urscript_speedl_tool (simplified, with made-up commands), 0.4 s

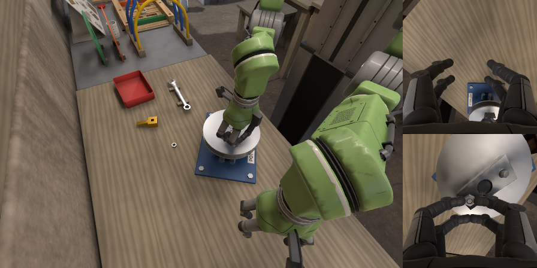R 100 480 344, -1 100 0, 74 0 68, 12, tips 19 -14 130, 18 14 131, -18 6 130, -18 -6 130. L 135 441 91, 0 100 0, -98 0 17, 62, tips 18 39 147, 18 -39 146, -18 -39 146, -18 39 146. Base. Camera 1416, 0 80 60, 100 0 0

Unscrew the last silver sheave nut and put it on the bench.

right: speedl(in_tool([0.012, 0.032, 0.000, -0.01, -0.01, -2.03]), a=5)
right: rq_move(255)
right: set_thumb([0.000, 0.000, 0.000])
right: set_index([0.000, 0.000, 0.000])
right: set_middle([0.000, 0.000, 0.000])
right: set_ring([0.000, 0.000, 0.000])
left: speedl(in_tool([0.000, 0.000, 0.000, 0.00, 0.00, 0.00]), a=5)
left: rq_move(130)
left: set_thumb([0.000, 0.000, 0.000])
left: set_index([0.000, 0.000, 0.000])
left: set_middle([0.000, 0.000, 0.000])
left: set_ring([0.000, 0.000, 0.000])
set_base([0.000, 0.000, 0.000])
